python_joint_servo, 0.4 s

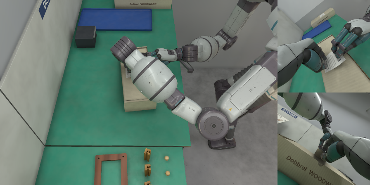R joints 29 12 -41 122 -52 -34 50, 646 92 916, 85 19 -50, 46 19 86, 0, tips 22 51 152, 30 70 154, 6 66 154. L joints 76 34 -40 96 80 -86 -39, 725 102 925, -2 2 -100, -12 99 2, 12, tips 21 -42 153, 30 -75 155, 6 -75 154. Torso joints 443. Base. Camera 673 900 1790, 0 -59 -80, -100 0 0
right.servo_j([0.506, 0.203, -0.709, 2.122, -0.900, -0.592, 0.871])
right.gripper.move(0.000)
right.move_thumb(0.022, 0.051, 0.152)
right.move_index(0.030, 0.070, 0.154)
right.move_middle(0.006, 0.066, 0.154)
left.servo_j([1.318, 0.586, -0.698, 1.668, 1.405, -1.506, -0.684])
left.gripper.move(0.012)
left.move_thumb(0.021, -0.042, 0.153)
left.move_index(0.030, -0.075, 0.155)
left.move_middle(0.006, -0.075, 0.154)
torso.move(0.443)
base.move(0.000, 0.000, 0.000)

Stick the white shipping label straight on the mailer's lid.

right.move_thumb(0.023, 0.056, 0.151)
right.move_index(0.030, 0.066, 0.152)
right.move_middle(0.006, 0.061, 0.152)
left.servo_j([1.295, 0.584, -0.703, 1.668, 1.392, -1.485, -0.695])
left.move_index(0.030, -0.074, 0.155)
